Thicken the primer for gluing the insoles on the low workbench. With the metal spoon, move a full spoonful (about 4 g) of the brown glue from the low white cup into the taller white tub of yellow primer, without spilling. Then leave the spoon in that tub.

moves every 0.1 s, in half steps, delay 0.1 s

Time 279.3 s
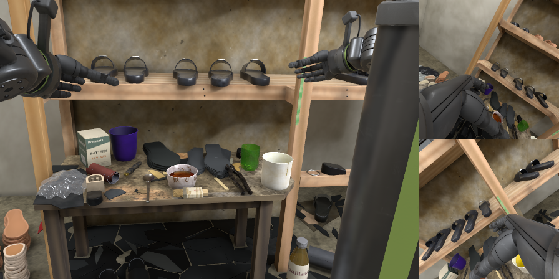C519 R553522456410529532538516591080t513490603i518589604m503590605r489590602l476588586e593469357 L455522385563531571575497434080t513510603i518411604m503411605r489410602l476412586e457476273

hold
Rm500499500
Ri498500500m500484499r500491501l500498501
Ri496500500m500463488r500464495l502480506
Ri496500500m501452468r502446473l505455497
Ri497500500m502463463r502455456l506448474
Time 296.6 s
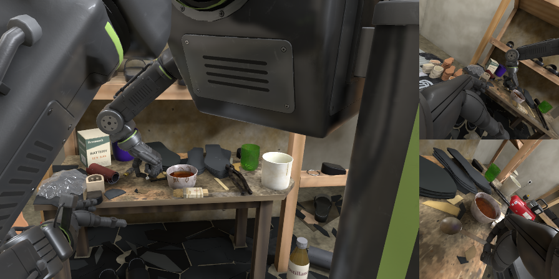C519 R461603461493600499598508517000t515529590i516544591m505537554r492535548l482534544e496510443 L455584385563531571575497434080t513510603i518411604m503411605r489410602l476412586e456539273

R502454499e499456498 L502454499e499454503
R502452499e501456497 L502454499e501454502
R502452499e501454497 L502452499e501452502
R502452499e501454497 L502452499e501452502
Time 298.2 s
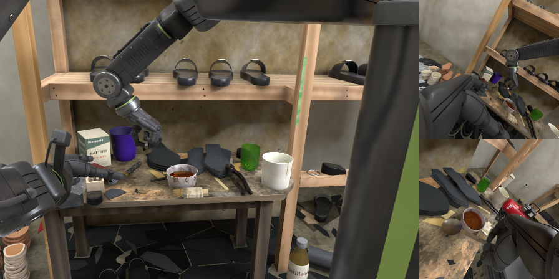C519 R461581461493600499598507517000t515530590i516545591m505537554r491535549l482534544e496488441 L455562385563531571575497434080t513510603i518411604m503411605r489410602l476412586e457516273

R531498505496480502500
R544498504496474500500
R554498506494466501500
R561500507494462501500
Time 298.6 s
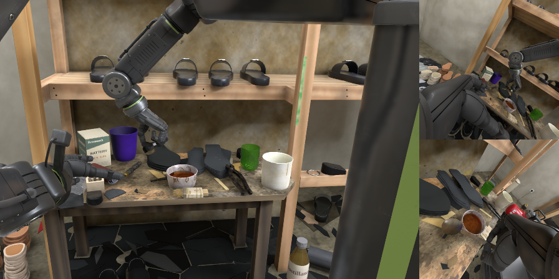C519 R466581461493600496595508529000t515530590i516545592m505537554r491535549l482534544e499484447 L455562385563531571575497434080t513510603i518411604m503411605r489410602l476412586e457516273

R564502510494460501500
R566502509494458501500e546478547
R564504510495458503500e551484545
R561504514495458504500e560490545
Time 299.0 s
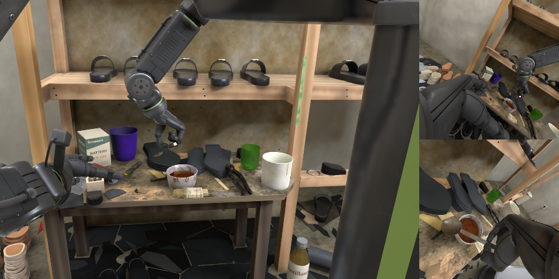C519 R477581463494599491586510551000t515530590i516545592m505537554r491535549l482534544e505478455 L455561385563531571575497434080t513510603i518411604m503411605r489410602l476412586e457516273

R560506514495460504500e563496541
R560508514496460506500e569500539
R558510515498460510500e577502537
R558512515499462516500e585504536
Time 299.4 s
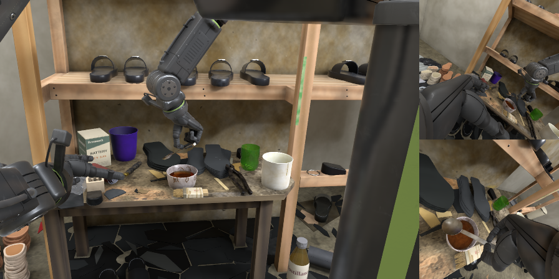C519 R487583465493599487570514570000t515530590i516545592m505537554r491535549l482534544e516477463 L455561385563531571575497434080t513510603i518411604m503411605r489410602l476412586e457516273

R554516517498464521500e592506532
R554518517496466524500e597508528
R548518518494470525500e596510522
R542516516494472525500e595512515
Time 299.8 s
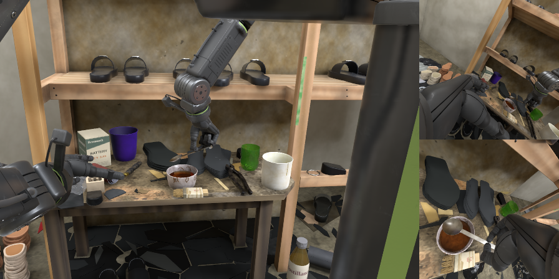C519 R496586468485597483551523583000t515530590i516545592m505537554r491536549l482534544e532478469 L455561385563531571575497434080t513510603i518411604m503411605r489410602l476412586e457516273

R533514514495478522500e581512509
R527510512495482518500e568510504
R519508509495486513500
R514504507498490510500
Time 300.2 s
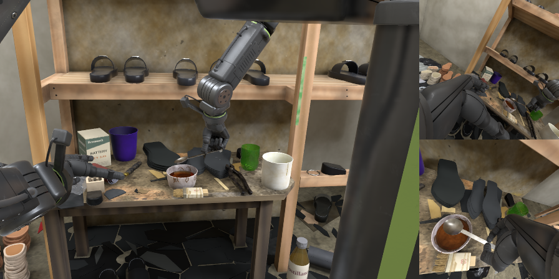C519 R501588470476594476536531588000t515530590i516545592m505537554r491536549l482534544e546480471 L455561385563531571575497434080t513510603i518411604m503411605r489410602l476412586e457516273

hold
hold
hold
hold
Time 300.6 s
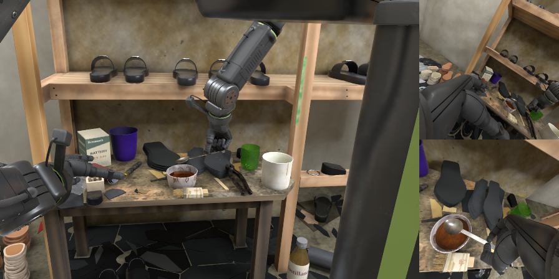C519 R502589471474593475532533589000t515530590i516545592m505537554r491536549l482534544e550480471 L455561385563531571575497434080t513510603i518411604m503411605r489410602l476412586e457516273

hold
hold
R499498498
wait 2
R499500498e518512496
Re540528490
Re554542484
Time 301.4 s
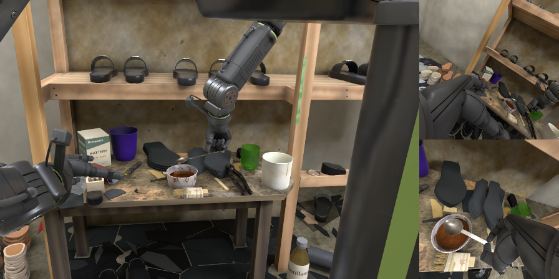C519 R502589471474593475532533589000t515530590i516545592m505537554r491536549l482534544e550481471 L455561385563531571575497434080t513510603i518411604m503411605r489410602l476412586e457516273

R501498502499500503500e559546479
Re557546476
R503498501501500502500e555546472
R502498499e547548469
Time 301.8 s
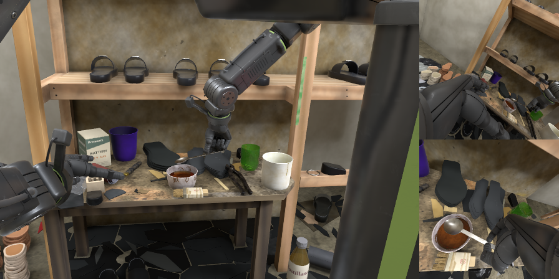C519 R502589471473593474532534589000t515530590i516545592m505537554r491536549l482534544e560488468 L455561385563531571575497434080t513510603i518411604m503411605r489410602l476412586e457516273

Re544548466
Re540550462
Re538552458
Re535554453
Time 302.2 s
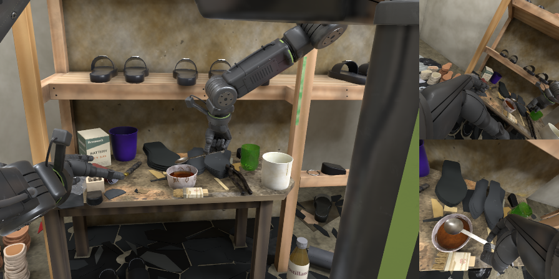C519 R502589471474593474532533589000t515530590i516545592m505537554r491536549l482534544e568497462 L455561385563531571575497434080t513510603i518411604m503411605r489410602l476412586e457516273

Re532558446
R500498500e529562438
Re524564432
Re518568424
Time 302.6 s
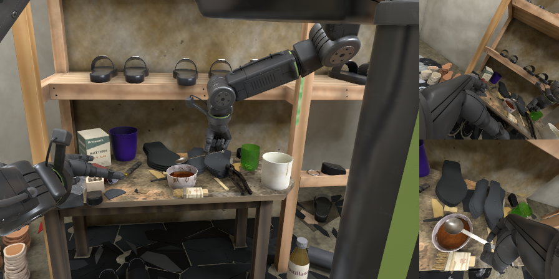C519 R502589471474593474532534589000t515530590i516545592m505537554r491536549l482534544e574506453 L455561385563531571575497434080t513510603i518411604m503411605r489410602l476412586e457516273

Re509570414
Re498572406
Re487570400
R500500500e476568395
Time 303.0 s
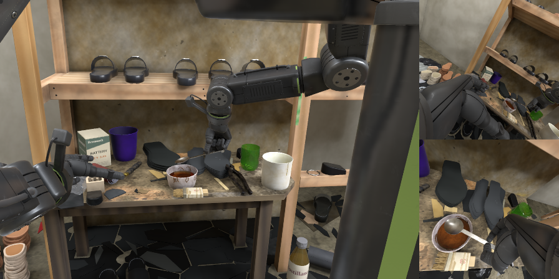C519 R502588471473593474532534589000t515530590i516545592m505537554r491536549l482534544e576518439 L455561385563531571575497434080t513510603i518411604m503411605r489410602l476412586e457516273

Re465558401
R500500500e471538432
Re483518464
R497498499
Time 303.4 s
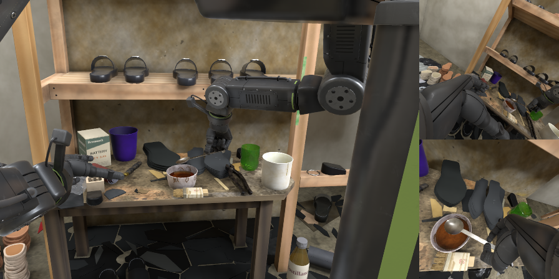C519 R502589471473593474532534589000t515530590i516545592m505537554r491536549l482534544e572528423 L455561385563531571575497434080t513510603i518411604m503411605r489410602l476412586e457516273

hold
hold
hold
R499500503499494498500
R502504508499488494500
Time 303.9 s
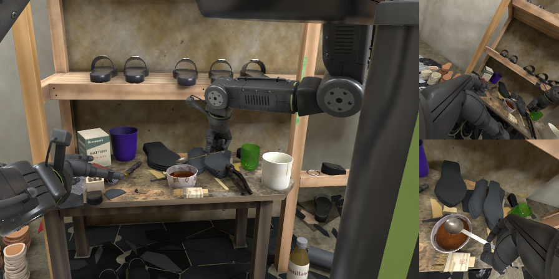C519 R502589471473593475532533589000t515530590i516545592m505537554r491536549l482534544e571529421 L455561385563531571575497434080t513510603i518411604m503411605r489410602l476412586e457516273

R501508513498480490500
R500512513496476486500
R498514514496472486500
R496516515497474484500
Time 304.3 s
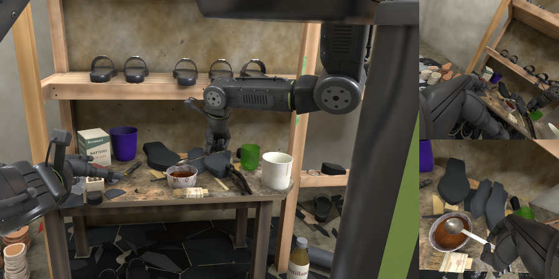C519 R502590472481594471525533591000t515530590i516545592m505537554r491536549l482534544e570528425 L455561385563531571575497434080t513510603i518411604m503411605r489410602l476412586e457516273

R494524511499478483500
R490530507498486481500
R487532501500492485500
R487528500499496489500
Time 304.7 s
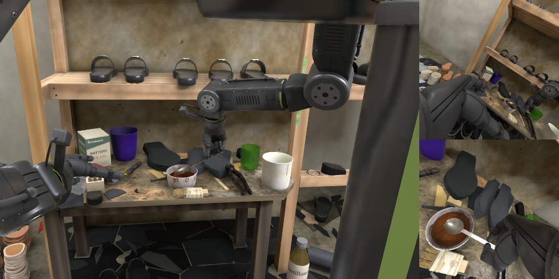C519 R502594475495595468515533593000t515530590i516545592m505537554r491536549l482534544e565527429 L455561385563531571575497434080t513510603i518411604m503411605r489410602l476412586e457516273

R489520501499498494500
R494514501500500496500
hold
hold
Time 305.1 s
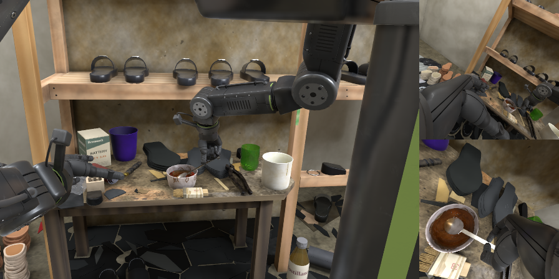C519 R500599475501594467516532593000t515530590i516545592m505537554r491536549l482534544e558527430 L455561385563531571575497434080t513510603i518411604m503411605r489410602l476412586e457516273

hold
hold
hold
hold
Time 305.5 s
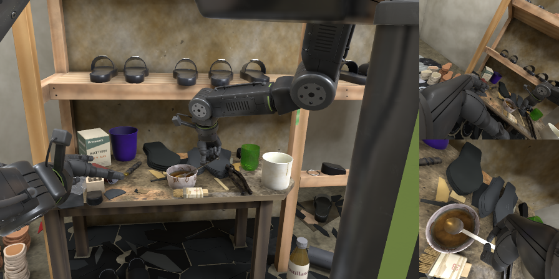C519 R500599475501595467516532593000t515530590i516545592m505537554r491536549l482534544e558527430 L455561385563531571575497434080t513510603i518411604m503411605r489410602l476412586e457516273

hold
R504502500500498515500
R511508499503498534500
R515514500504496556500
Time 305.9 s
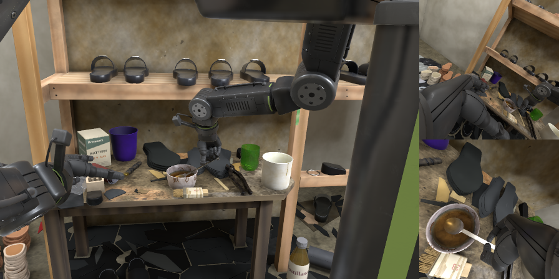C519 R500599475499595467515532593000t515530590i516545592m505537554r491536549l482534544e559527430 L455561385563531571575497434080t513510603i518411604m503411605r489410602l476412586e457516273

R519516498506496570500
R518514501507496578500
R518510501507498576500
R514500502506500557500
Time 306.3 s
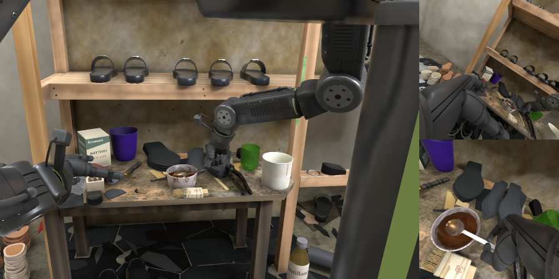C519 R501602474466589469500533594000t515530590i516545592m505537554r491536549l482534544e573527425 L455561385563531571575497434080t513510603i518411604m503411605r489410602l476412586e457516273

R512492503504502533500
hold
hold
hold
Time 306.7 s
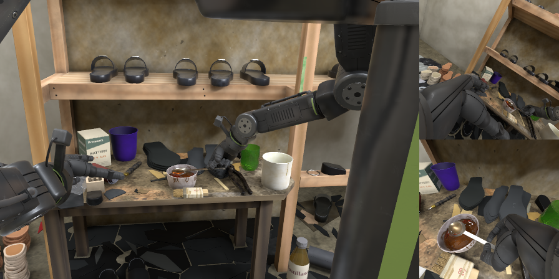C519 R502601475445579471492530595000t515530590i516545592m505537554r491536549l482534544e579525423 L455561385563531571575497434080t513510603i518411604m503411605r489410602l476412586e457516273

hold
hold
hold
hold
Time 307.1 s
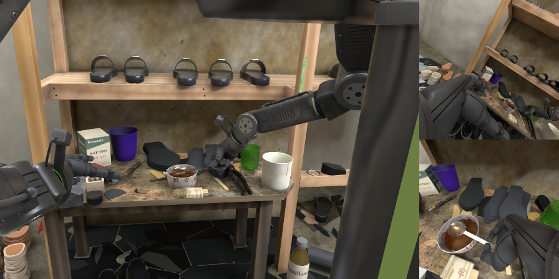C519 R502601475445578471492530595000t515530590i516545592m505537554r491536549l482534544e580525423 L455561385563531571575497434080t513510603i518411604m503411605r489410602l476412586e457516273

hold
hold
hold
hold
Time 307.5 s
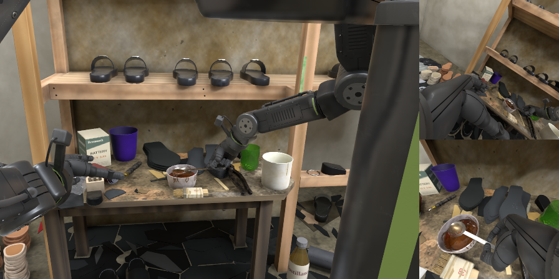C519 R502601475445578471492530595000t515530590i516545592m505537554r491536549l482534544e580525423 L455561385563531571575497434080t513510603i518411604m503411605r489410602l476412586e457516273

R502492499502500508500
R503486501502500514500
R504484500502500514500
R504484500
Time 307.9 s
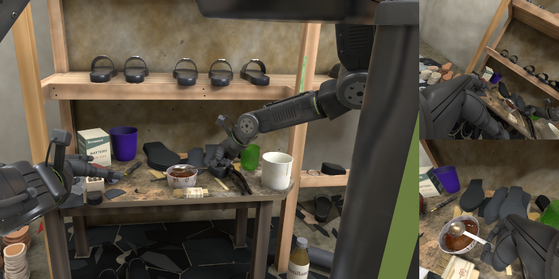C519 R502600475442576472491529595000t515530590i516545592m505537554r491536549l482534544e581524424 L455561385563531571575497434080t513510603i518411604m503411605r489410602l476412586e457516273

R503486501
R502486499
R502490499
hold
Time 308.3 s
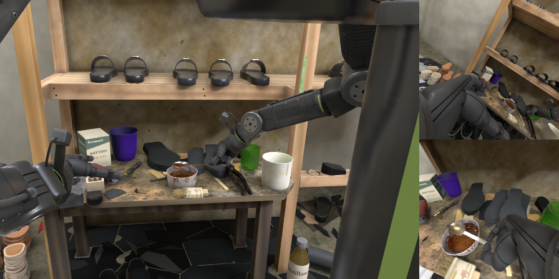C519 R503598475439574472490528595000t515530590i516546592m505537554r491536549l482534544e583523424 L455561385563531571575497434080t513510603i518411604m503411605r489410602l476412586e457516273

hold
hold
hold
hold
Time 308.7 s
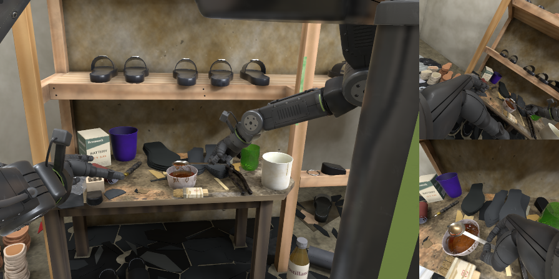C519 R503597475439574472490528595000t515530590i516546592m505537554r491536549l482534544e583523424 L455561385563531571575497434080t513510603i518411604m503411605r489410602l476412586e457516273

hold
hold
hold
hold
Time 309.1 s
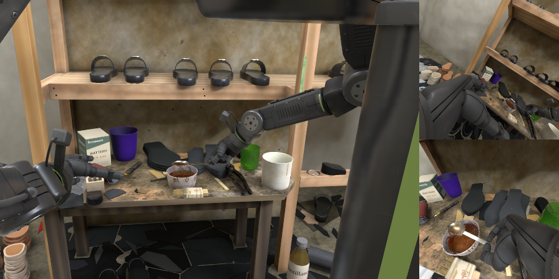C519 R503597475439574472490528595000t515530590i516546592m505537554r491536549l482534544e583523424 L455561385563531571575497434080t513510603i518411604m503411605r489410602l476412586e457516273

hold
Rt499505497
hold
hold
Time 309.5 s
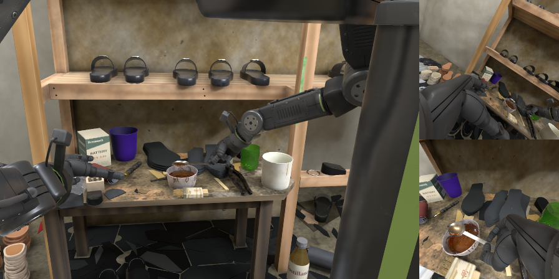C519 R503597475439574472490528595000t515530590i516546592m505537554r491536549l482534544e583523424 L455561385563531571575497434080t513510603i518411604m503411605r489410602l476412586e457516273

hold
hold
hold
hold
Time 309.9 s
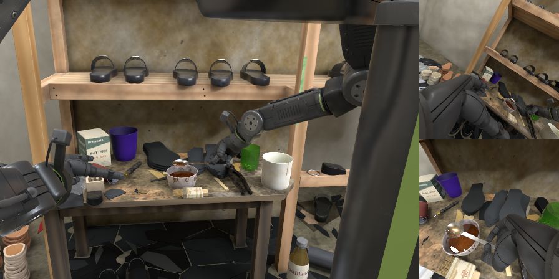C519 R503597475439574472490528595000t514530590i516546592m505537554r491536549l482534544e583523424 L455561385563531571575497434080t513510603i518411604m503411605r489410602l476412586e457516273

hold
hold
hold
hold
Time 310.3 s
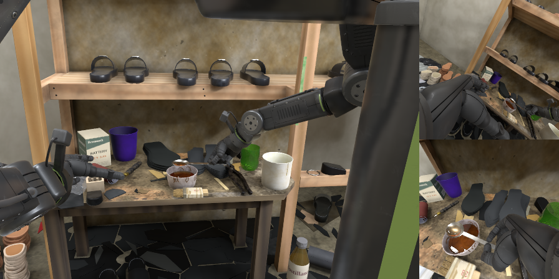C519 R503597475439574472490528595000t514530590i516546592m505537554r491536549l482534544e583523424 L455561385563531571575497434080t513510603i518411604m503411605r489410602l476412586e457516273

hold
hold
hold
hold
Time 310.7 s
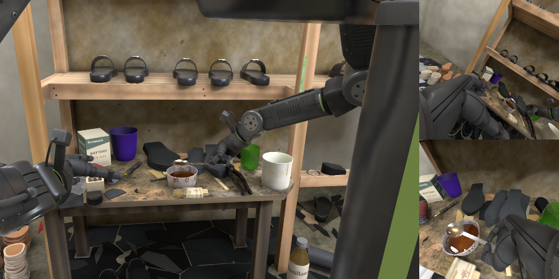C519 R503597475439574472490528595000t514530590i516546592m505537554r491536549l482534544e583523424 L455561385563531571575497434080t513510603i518411604m503411605r489410602l476412586e457516273

hold
hold
hold
hold
